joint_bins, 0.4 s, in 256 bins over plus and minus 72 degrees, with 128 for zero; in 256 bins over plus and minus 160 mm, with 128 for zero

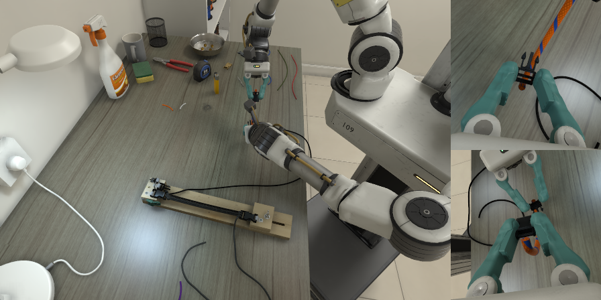R joints 57 34 -21 126 -131 -72 -164, 219 -378 132, 46 61 -65, 76 -65 -7, 12. L joints -6 107 80 83 115 -32 -48, 264 -330 58, -37 -74 -57, -90 43 3, 18. Torso joints 626. Camera 675 82 641, -39 -51 -77, -81 59 2

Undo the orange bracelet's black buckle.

121 116 122 138 132 146 144 0 124 136 131 117 130 125 117 127 128
